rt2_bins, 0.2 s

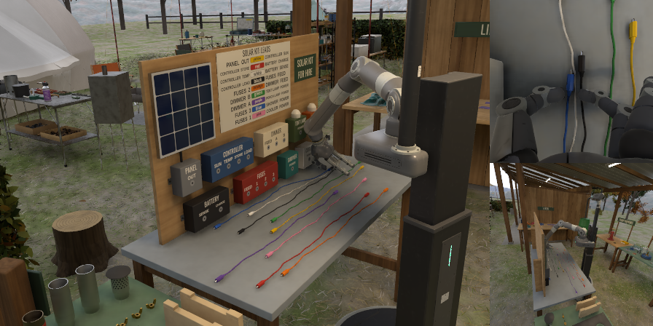R 675 -240 13, 2 -43 -90, -96 -26 11, 22, tips 0 -24 158, 30 125 157, 0 22 160, -30 125 157. Base. Camera -923 1364 851, 78 -53 -33, -57 -82 -4

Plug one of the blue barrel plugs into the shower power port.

0 128 128 133 128 128 128 218 128 128 128 128 128 128 128 128 128 128 128 128 128 128 128
